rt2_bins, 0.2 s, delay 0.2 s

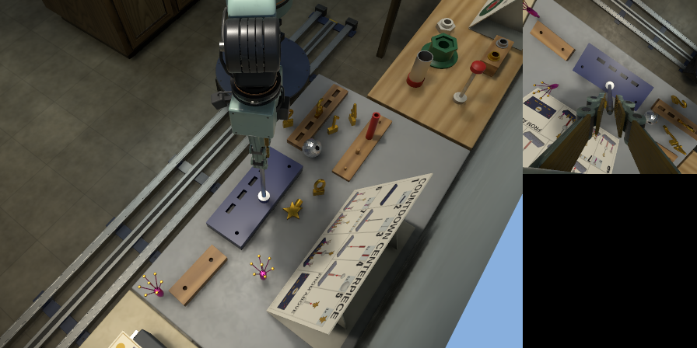R 650 -802 260, 0 0 -100, -47 88 0, 20. Base. Camera 980 -1179 1077, -32 36 -87, 79 61 -4

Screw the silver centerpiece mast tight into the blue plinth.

0 128 128 128 128 128 190 226 128 128 128
